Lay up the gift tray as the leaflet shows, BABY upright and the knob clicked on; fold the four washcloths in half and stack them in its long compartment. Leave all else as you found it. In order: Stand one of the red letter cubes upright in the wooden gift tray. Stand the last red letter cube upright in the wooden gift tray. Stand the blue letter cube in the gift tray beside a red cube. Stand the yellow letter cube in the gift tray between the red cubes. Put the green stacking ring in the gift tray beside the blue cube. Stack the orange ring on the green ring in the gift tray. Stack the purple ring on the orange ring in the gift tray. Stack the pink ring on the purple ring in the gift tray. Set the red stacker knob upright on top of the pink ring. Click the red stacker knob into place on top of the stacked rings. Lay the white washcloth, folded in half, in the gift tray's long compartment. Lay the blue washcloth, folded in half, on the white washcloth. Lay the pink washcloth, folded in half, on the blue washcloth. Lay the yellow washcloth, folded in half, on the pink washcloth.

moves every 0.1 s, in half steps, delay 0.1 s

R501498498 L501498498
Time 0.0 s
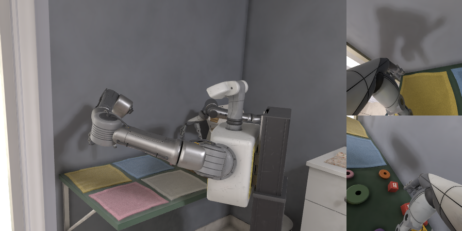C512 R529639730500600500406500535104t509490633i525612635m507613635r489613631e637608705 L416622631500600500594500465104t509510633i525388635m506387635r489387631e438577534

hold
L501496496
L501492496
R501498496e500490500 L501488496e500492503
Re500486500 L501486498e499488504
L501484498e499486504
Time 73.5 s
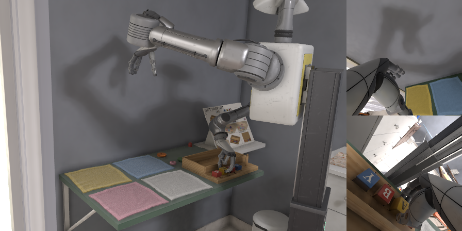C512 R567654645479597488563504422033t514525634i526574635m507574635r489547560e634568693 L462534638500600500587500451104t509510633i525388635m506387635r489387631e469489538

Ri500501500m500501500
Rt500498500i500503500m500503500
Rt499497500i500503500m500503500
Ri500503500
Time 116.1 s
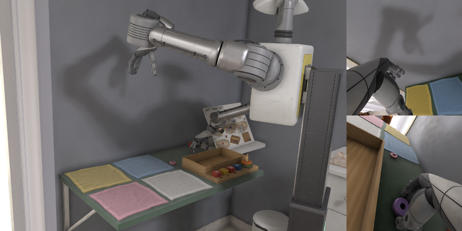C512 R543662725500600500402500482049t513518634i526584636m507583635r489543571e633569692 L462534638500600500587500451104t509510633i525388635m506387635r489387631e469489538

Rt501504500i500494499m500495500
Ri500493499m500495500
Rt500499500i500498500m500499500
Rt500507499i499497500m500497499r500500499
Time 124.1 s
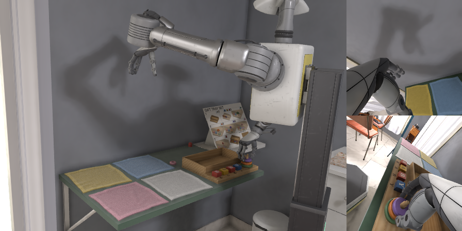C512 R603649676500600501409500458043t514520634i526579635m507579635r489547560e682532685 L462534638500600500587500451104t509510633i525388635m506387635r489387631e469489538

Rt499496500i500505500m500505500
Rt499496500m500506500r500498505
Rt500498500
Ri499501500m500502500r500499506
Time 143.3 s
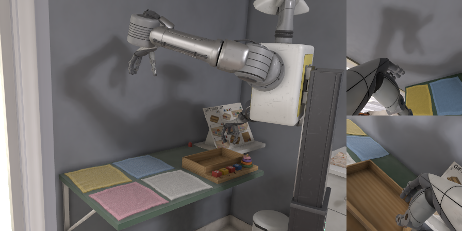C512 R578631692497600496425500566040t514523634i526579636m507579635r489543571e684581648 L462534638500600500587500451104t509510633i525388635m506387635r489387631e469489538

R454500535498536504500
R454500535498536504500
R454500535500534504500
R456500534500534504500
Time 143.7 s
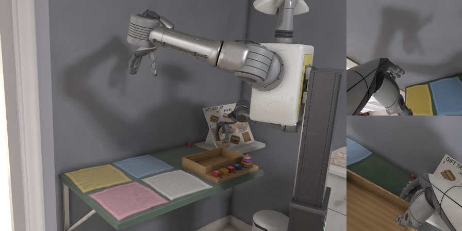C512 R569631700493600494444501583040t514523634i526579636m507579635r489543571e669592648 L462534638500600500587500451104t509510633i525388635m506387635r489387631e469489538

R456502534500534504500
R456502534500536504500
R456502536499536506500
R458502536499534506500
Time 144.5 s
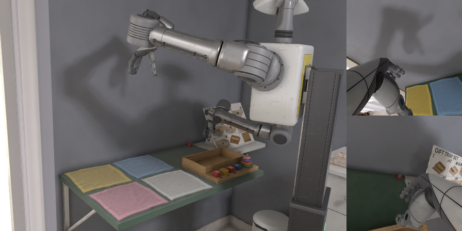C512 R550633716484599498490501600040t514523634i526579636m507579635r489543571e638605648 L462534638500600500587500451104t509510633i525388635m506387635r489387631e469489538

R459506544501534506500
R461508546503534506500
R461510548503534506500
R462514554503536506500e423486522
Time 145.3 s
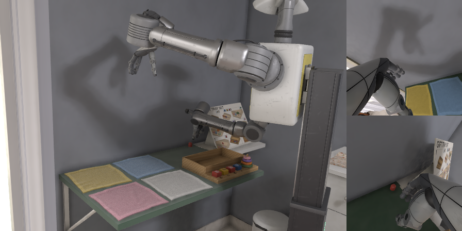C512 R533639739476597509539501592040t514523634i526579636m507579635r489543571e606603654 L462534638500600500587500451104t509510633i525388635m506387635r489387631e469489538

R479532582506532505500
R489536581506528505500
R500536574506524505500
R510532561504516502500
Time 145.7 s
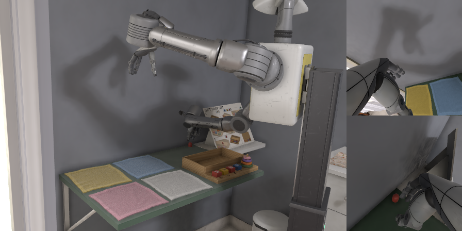C512 R529647757476596516557501582040t514523634i526579636m507579635r489543571e590594662 L462535638500600500587500451104t509510633i525388635m506387635r489387631e469489538

R515526550504510502500
R516520536502506502500
R516514522502504500500
R513506511
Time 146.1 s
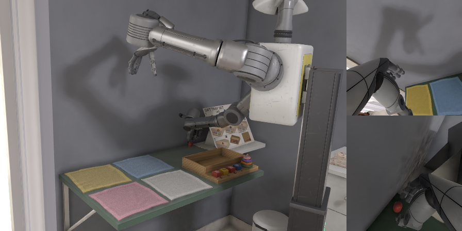C512 R531653766476595519563501578040t514523634i526579636m507579635r489543571e582586669 L462534638500600500587500451104t509510633i525388635m506387635r489387631e469489538

hold
hold
hold
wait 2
R503494494
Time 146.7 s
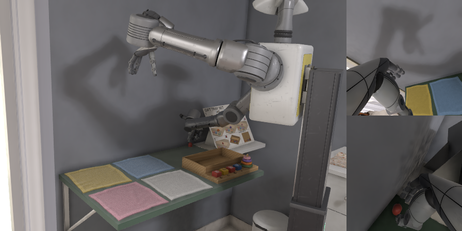C512 R532654768476595519563500577040t514523634i526579636m507579635r489543571e581584670 L462534638500600500587500451104t509510633i525388635m506387635r489387631e469489538

hold
hold
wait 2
R500498496
R500500498
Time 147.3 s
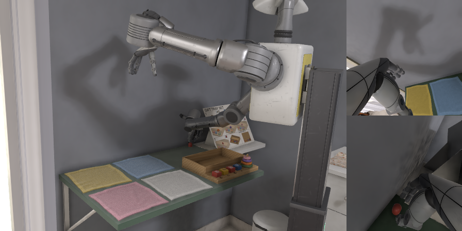C512 R532653768476595519563500577040t514523634i526579636m507579635r489543571e581585670 L462534638500600500587500451104t509510633i525388635m506387635r489387631e469489538

R500504500
R502504502500502500500
R500506500
R500506500
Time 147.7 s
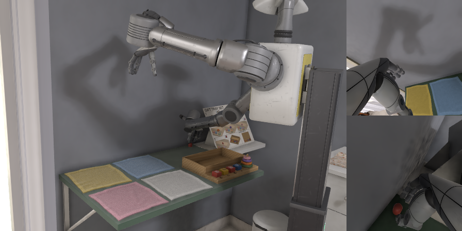C512 R532655768477595519564500577040t514523634i526579636m507579635r489543571e580583670 L462534638500600500587500451104t509510633i525388635m506387635r489387631e469489538

R500508500
R500506500
R500504498
R500506496
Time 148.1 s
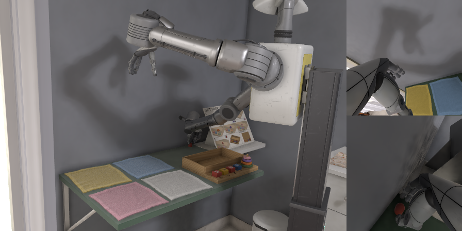C512 R531658769476595520564500577040t514523634i526579636m507579635r489543571e576579671 L462534638500600500587500451104t509510633i525388635m506387635r489387631e469489538

R493510491500498502500e469472505
R497508492e470474503
R506496503502502500500e479480504
R503488506502502502500e495488508
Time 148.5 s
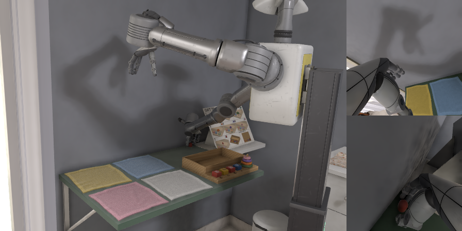C512 R530661769476595519563500577040t514523634i526579636m507579635r489543571e571575672 L462534638500600500587500451104t509510633i525388635m506387635r489387631e469489538

R510496501e517500512
R509504491498500498500e521502512
R509504487e515500512
R507498491
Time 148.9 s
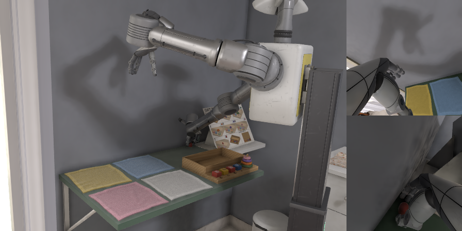C512 R530661771475595521564500577040t514523634i526579636m507579635r489543571e572574674 L462534638500600500587500451104t509510633i525388635m506387635r489387631e469489538

hold
hold
Rm499500500
Rt500501500i500497499m499499500
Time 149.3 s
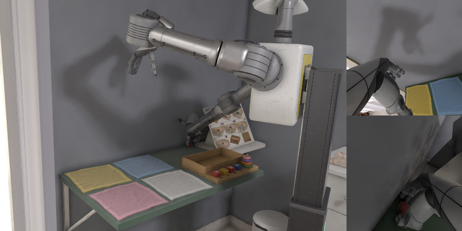C512 R530662771476595520564500577040t514523634i526579636m507578635r489543571e573574675 L462534638500600500587500451104t509510633i525388635m506387635r489387631e469489538

Rt501504500i500494499m499496500
Ri500494500
Rt501504500
Rt501504500i500496500m500496500
Ri500495500
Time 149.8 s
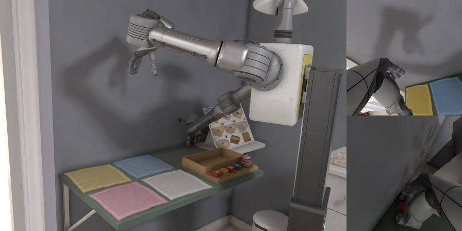C512 R531662771476595520564500577031t515526634i526573635m507576635r489543571e573574675 L462534638500600500587500451104t509510633i525388635m506387635r489387631e469489538

Rt501503500i500495500m500496501
Rt501503500i500495500m500496501
Rt501504500i500495500
Ri500495500m500495500
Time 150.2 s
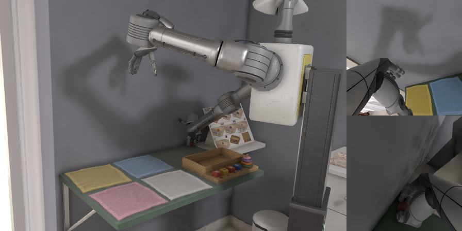C512 R531662771476595520564500577023t515530634i526567635m507572635r489543571e573574675 L462534638500600500587500451104t509510633i525388635m506387635r489387631e469489538

Rt500501500i500495500m500495500
Ri499499500m500499500
Rt501510497i499496498m499496498r500501499
Rt502521494i498492497m499492497r500500497
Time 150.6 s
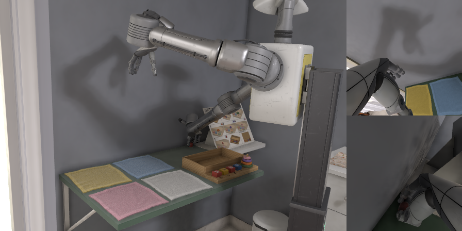C512 R531662771476595520564500577019t515531634i526563636m507569636r489543571e573574675 L462534638500600500587500451104t509510633i525388635m506387635r489387631e469489538

Rt503526491i498488495m499488495
Rt502522492i498490496r500500497
Rt501521492m500485494r500500497
R505494492t500511496i499493498m500495499r500500497
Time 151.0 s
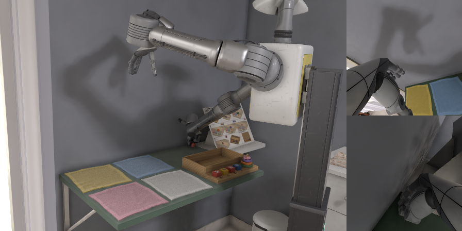C512 R531662771476595520564500577000t518547630i525556633m506561632r489543568e573574675 L462534638500600500587500451104t509510633i525388635m506387635r489387631e469489538

Rt500511496r500501497
Rt498489504i501503502m500507505r500500505
Rt498493505i500500502m501503505
Rt499495504i500499502
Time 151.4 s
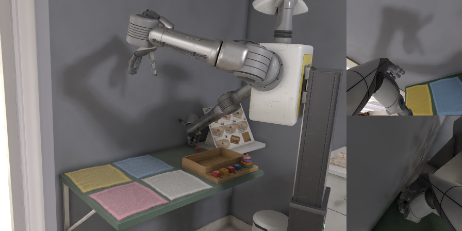C512 R531662771476595520564500577000t518548630i525557634m506557631r489544565e573574675 L462534638500600500587500451104t509510633i525388635m506387635r489387631e469489538

Rt500502501i500496500m500499502
R505498488t500498500i500505499m500505501e508502503
R504496484498500500500t499493500i500510500m500510501e531506515
R503480486t498489500i500514500m500515501e553506528
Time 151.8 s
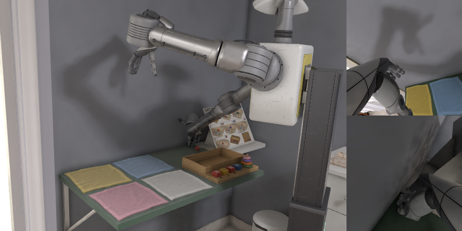C512 R531662771476595520564500577000t517542634i526556635m507559635r489543571e574574676 L462534637500600500587500451104t509510633i525388635m506387635r489387631e469489538

R505464488500500502500t498488500i500513500m500519501e567506533
R505454486502498502500t498489500i500512500e567500531
R505452474t498489500i500511500m500508500
R504450464502496500500t498489499i500511500m500506500
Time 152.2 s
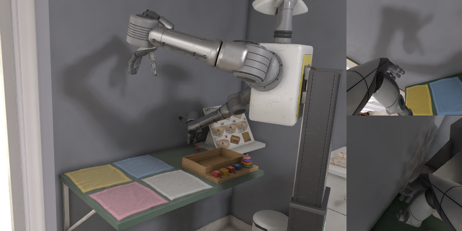C512 R531657769476595520564500577031t515529634i526573635m507578635r489543571e588575683 L462534638500600500587500451104t509510633i525388635m506387635r489387631e469489538

R505456456502494502500t498489499i500511500m500508500
R507466450500492502500t499491500i500509500m500508500
R512478447500492502500m500505500
R516488443500492502500
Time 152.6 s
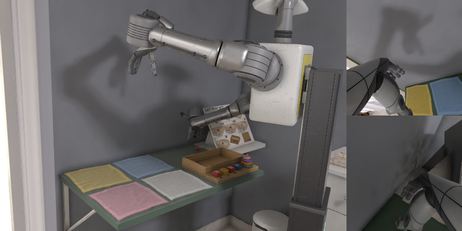C512 R532649761475595520562499579055t513516634i526587635m507587635r489543571e603575688 L462534637500600500587500451104t509510633i525388635m506387635r489387631e469489538

R520496446500492502500
R521500452500492502500e542504500
R522502462500492502500
R519504470
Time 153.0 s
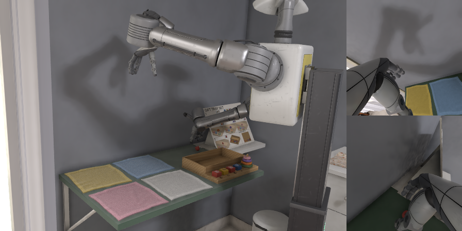C512 R535648751473594519557500582059t512513634i526589635m507589635r489543571e614576688 L462534638500600500587500451104t509510633i525388635m506387635r489387631e469489538

R516504478500496500500
R512502483
hold
hold
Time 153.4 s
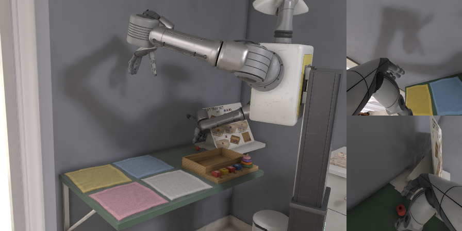C512 R539649747472594519555500584059t512513634i526589635m507589635r489543571e620577688 L462534638500600500587500451104t509510633i525388635m506387635r489387631e469489538

hold
hold
hold
R500498498
hold
R500498498
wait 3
Rt499496500i498505501m499492497
Rt498489501i496513502m498473484
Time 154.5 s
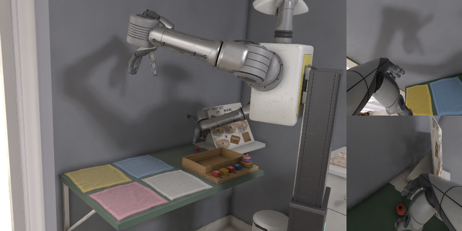C512 R539649746472594518555500584059t512513634i526589635m507589635r489543571e620577687 L462534638500600500587500451104t509510633i525388635m506387635r489387631e469489538

Rt497482500i494517501m499462463
Rt497481499i493517498m501471456
Rm502485464
Ri497505498
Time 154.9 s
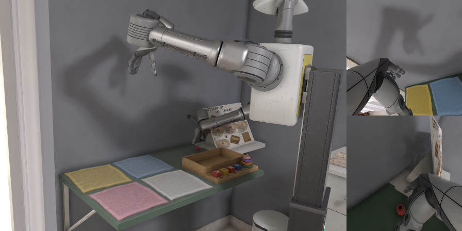C512 R539649746472594518555500584067t510495635i519607636m506551600r489543571e620577687 L462534638500600500587500451104t509510633i525388635m506387635r489387631e469489538

Rm500498492
Rm500500497
hold
Rt501505501i500499500
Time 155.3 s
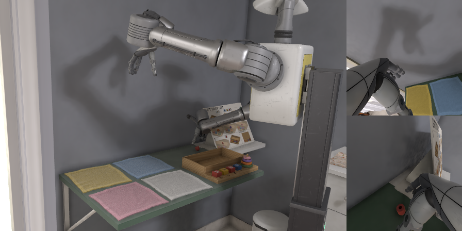C512 R539649746472594518555500584072t509490633i517609635m507547581r489543571e620577687 L462534638500600500587500451104t509510633i525388635m506387635r489387631e469489538

R500498498t501508501i499496500
R502500500502500502500t502510501i500493500
R504502500t502510500i500494499
R506506503t502510500
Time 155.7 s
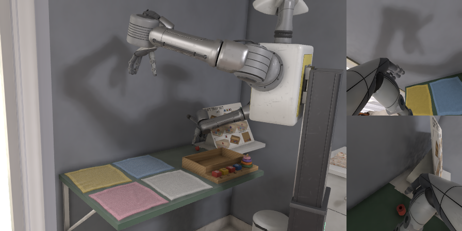C512 R539649747471594519555500584058t510499634i516601637m507547580r489543571e620577687 L462534638500600500587500451104t509510633i525388635m506387635r489387631e469489538

R504506502t502510500i500495499
R504508502t502510500i500493500
R504508502t502510500i500490500
R506510503t502509500i500489500
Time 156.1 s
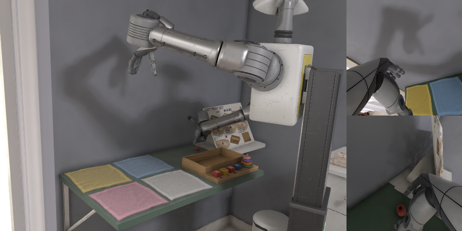C512 R539651748471594519555500584042t512512634i517593636m507547580r489543571e620578687 L462534638500600500587500451104t509510633i525388635m506387635r489387631e469489538

R504510500t502509500i500489500
R504510500t500498500i500499500
R504510500t500506499i500493499m500500498r500500499
R504508500t500497500i500497500m499500500r500500501
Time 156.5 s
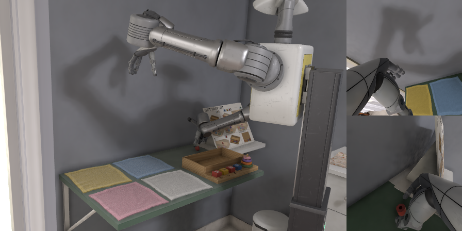C512 R540654749471594519555500584031t513518634i516584636m507547580r489543571e619579686 L462534638500600500587500451104t509510633i525388635m506387635r489387631e469489538

R504510500t501502500i500495500m499500500
R504510500i500499500m500500501r500500501
R502510500t501512498i501489498m501500499r500500498
R502510498t500501500i499499500m501500500r501500500
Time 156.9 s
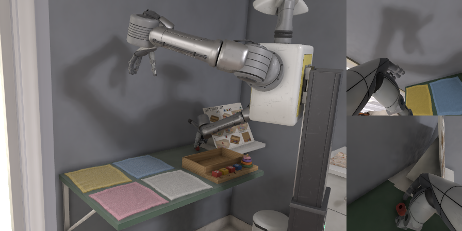C512 R541657749471594519555500584027t514520634i517579635m506547580r489543572e619580685 L462534638500600500587500451104t509510633i525388635m506387635r489387631e469489538

R502510498t500502500i500499500
R502508498t499497501i499505501r500500501
R502504498
R502504498
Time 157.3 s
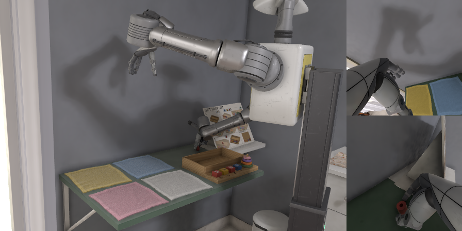C512 R541659750471594519555500584023t514523634i516578635m507547580r489543571e618581684 L462534638500600500587500451104t509510633i525388635m506387635r489387631e469489538

R502504498e490498501
hold
R500498498
hold
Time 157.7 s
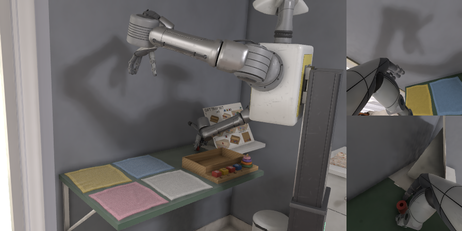C512 R541660750471594519555500584024t514523634i516579635m507547580r489543571e617580685 L462534638500600500587500451104t509510633i525388635m506387635r489387631e469489538

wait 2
Rt500502500i500499500
Rt501505500i500495500
Rt501506500
Ri500495500
Rt501504500i500494500
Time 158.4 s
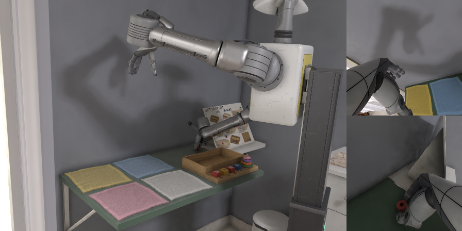C512 R541660750471594519555500584016t515528634i516574636m507547580r489543571e617580685 L462534638500600500587500451104t509510633i525388635m506387635r489387631e469489538

Rt501504500
Ri500494500
Rt500504500
Rt500502499i501495498r500500499
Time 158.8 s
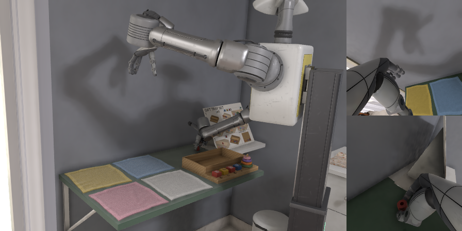C512 R541660750471594519555500584011t515531634i516570636m507547580r489543571e617580685 L462534638500600500587500451104t509510633i525388635m506387635r489387631e469489538

Rt500507498i501492497m500500497r500500497
Rt500507498
Rt501509498i501493499m500500496r500500497
Rt501509498m500500497r500500497
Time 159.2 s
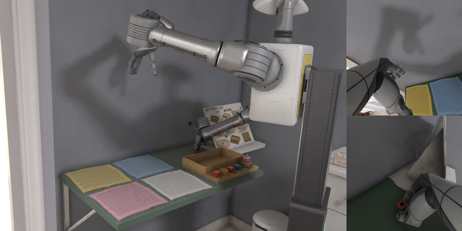C512 R541661750471594519555500584010t515531634i516568635m507547577r489543569e617580685 L462534638500600500587500451104t509510633i525388635m506387635r489387631e469489538

Rt501509498i501492498m500500497r500500497
Rt501508498m500500497r500500497
Rt500509498m500500497r500501497
R500492496t500509498m500500497r500501497
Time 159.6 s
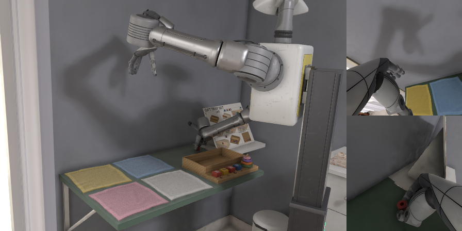C512 R541660750471594519555500584010t515531634i516568635m507547573r489543565e617580685 L462534638500600500587500451104t509510633i525388635m506387635r489387631e469489538

R499484494500498500500t500509498m500500497r500501497
R495474491498496498500
R491468487497494494500t500509498m499501497r500501498
R484466480493488487500
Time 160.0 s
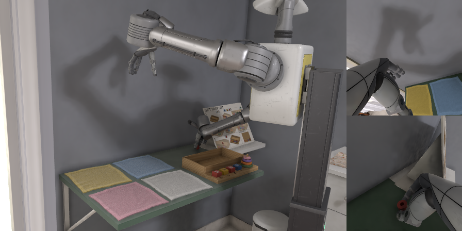C512 R540657749472594518553500585010t515531634i516568635m508547570r489544562e618580685 L462534638500600500587500451104t509510633i525388635m506387635r489387631e469489538

R479466474490482483500
R475472471488478479500t500509498r500502499
R477478471488476477500
R477484471490476477500
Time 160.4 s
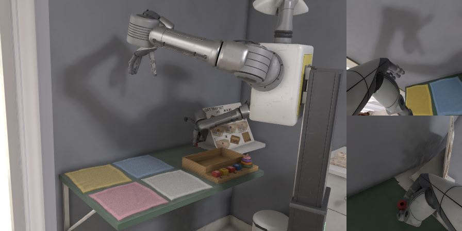C512 R536652743482598508542500591011t515531634i516568635m507548568r489546560e616576688 L462534638500600500587500451104t509510633i525388635m506387635r489387631e469489538

R479486472492478477500e463482510
R479492472492476477500
R481492474493476475500
R481494474493476475500
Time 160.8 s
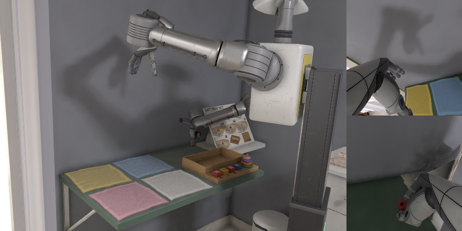C512 R532650738498600501526499597010t515531634i516568635m507548568r489547560e611573690 L462534638500600500587500451104t509510633i525388635m506387635r489387631e469489538

R478494476495476475500
R480496478497476476500
R480498478499476476500
R480500476499476476500
